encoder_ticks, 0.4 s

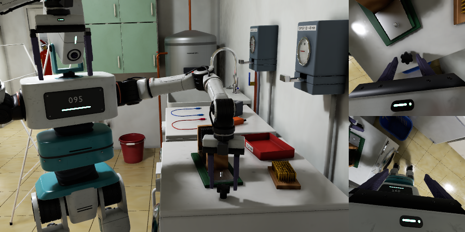R joints 157 14 -106 78 -27 107 -115, 302 -43 427, 0 0 -100, 0 -100 0, 128. L joints 109 55 -118 85 -78 79 -15, 509 378 45, 0 0 -100, 65 76 0, 65. Torso joints 394. Base. Camera 1273 -183 533, -86 44 -26, 46 89 -3
3839,2202,843,2935,1746,3261,735,128,3293,2679,702,3012,1160,2947,1873,65,394,0,0,2048

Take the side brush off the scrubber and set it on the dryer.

3839,2203,843,2937,1746,3259,736,128,3423,2787,692,3118,1164,3053,1944,104,395,0,0,2048
